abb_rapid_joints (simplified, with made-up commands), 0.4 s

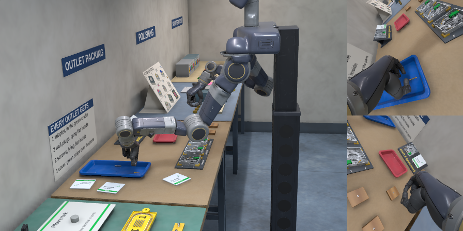R joints -65 -47 94 106 75 -77 -44, 346 -397 126, 1 0 -100, 87 49 0, 0, tips 17 39 106, 19 51 107, 6 43 69, -10 41 61, -21 40 55. L joints 1 38 30 62 19 -105 -103, 515 230 43, 1 0 -100, -14 99 0, 6, tips 18 -31 106, 18 -61 108, 6 -43 74, -10 -40 66, -21 -39 59. Torso joints 632. Base. Camera -10 1887 756, 20 -94 -28, -98 -19 -4
T_ROB_R: MoveAbsJ [-65.3,-47.3,94.5,106.3,74.7,-76.9,-44.5], v10, fine, tool0;
T_ROB_R: g_MoveTo 0.0;
T_ROB_R: Set_thumb [17.4,39.4,105.9];
T_ROB_R: Set_index [19.2,51.1,107.3];
T_ROB_R: Set_middle [6.4,43.2,68.5];
T_ROB_R: Set_ring [-9.6,41.4,60.9];
T_ROB_R: Set_little [-21.2,40.4,54.9];
T_ROB_L: MoveAbsJ [1.4,37.6,29.7,61.7,18.8,-105.4,-102.6], v10, fine, tool0;
T_ROB_L: g_MoveTo 6.2;
T_ROB_L: Set_thumb [18.0,-31.0,106.2];
T_ROB_L: Set_index [18.2,-60.8,107.5];
T_ROB_L: Set_middle [5.8,-43.5,73.9];
T_ROB_L: Set_ring [-10.2,-40.0,65.9];
T_ROB_L: Set_little [-21.1,-39.2,59.4];
Set_torso [632.0];
Set_base [0.0,0.0,0.0];

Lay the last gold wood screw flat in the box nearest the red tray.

T_ROB_R: Set_thumb [18.2,40.5,105.3];
T_ROB_R: Set_index [19.1,49.1,106.6];
T_ROB_R: Set_middle [6.3,43.3,68.5];
T_ROB_R: Set_ring [-9.7,41.5,60.8];
T_ROB_R: Set_little [-20.8,40.4,54.7];
T_ROB_L: MoveAbsJ [1.9,35.9,29.6,57.6,18.9,-100.7,-104.5], v100, fine, tool0;
T_ROB_L: g_MoveTo 6.5;
T_ROB_L: Set_thumb [18.1,-30.6,106.0];
T_ROB_L: Set_index [17.9,-61.8,107.7];
T_ROB_L: Set_middle [5.8,-43.6,74.4];
T_ROB_L: Set_ring [-9.5,-40.0,66.2];
T_ROB_L: Set_little [-21.1,-39.5,59.9];
Set_base [0.0,-0.1,0.0];
